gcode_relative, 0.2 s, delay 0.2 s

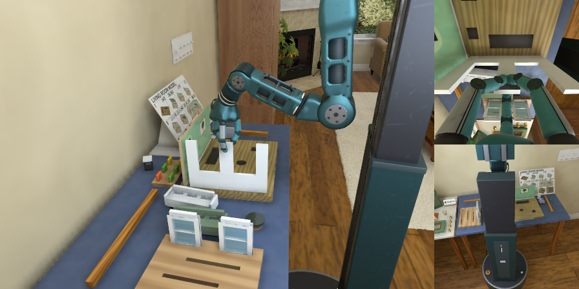R 345 -5 192, -1 3 -100, -94 34 2, 3, tips 0 -6 152, 6 3 151, -15 9 152. Base. Camera 13 805 631, 37 -82 -44, -92 -39 -5

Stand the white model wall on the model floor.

G91 G1 X-0.2 Y-0.1 Z-0.6 A0.0 B0.0 C0.0 S0.0
M100 (thumb) 0.0 -18.6 12.3
M100 (index) 21.4 12.4 18.5
M100 (middle) -25.0 13.4 18.0
